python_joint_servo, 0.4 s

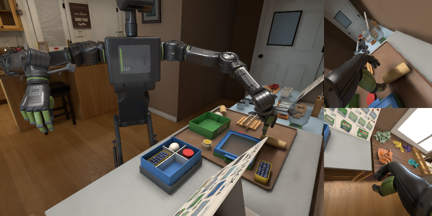R joints 57 78 -51 120 67 -74 40, 442 -345 219, -7 0 -100, 100 1 -7, 17, tips 15 31 125, 24 63 125, 6 63 125, -10 41 66, -21 39 60. L joints 80 51 -103 58 59 -97 128, 477 568 82, -8 13 -99, 45 -88 -16, 58, tips 15 -10 124, 24 -83 125, 6 -84 125, -10 -40 66, -21 -39 59. Torso joints 448. Base. Camera 1046 -131 512, -88 26 -40, 28 96 0
right.servo_j([1.003, 1.369, -0.884, 2.092, 1.175, -1.287, 0.697])
right.gripper.move(0.017)
right.move_thumb(0.015, 0.031, 0.125)
right.move_index(0.024, 0.063, 0.125)
right.move_middle(0.006, 0.063, 0.125)
right.move_ring(-0.010, 0.041, 0.066)
right.move_little(-0.021, 0.039, 0.060)
left.servo_j([1.394, 0.890, -1.801, 1.006, 1.033, -1.696, 2.235])
left.gripper.move(0.058)
left.move_thumb(0.015, -0.010, 0.124)
left.move_index(0.024, -0.083, 0.125)
left.move_middle(0.006, -0.084, 0.125)
left.move_ring(-0.010, -0.040, 0.066)
left.move_little(-0.021, -0.039, 0.059)
torso.move(0.448)
base.move(0.000, 0.000, 0.000)

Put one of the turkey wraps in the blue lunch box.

right.move_ring(-0.010, 0.040, 0.066)
right.move_little(-0.021, 0.039, 0.059)
left.servo_j([1.386, 0.887, -1.798, 0.976, 1.031, -1.688, 2.230])
left.move_thumb(0.015, -0.011, 0.124)
left.move_index(0.024, -0.084, 0.125)
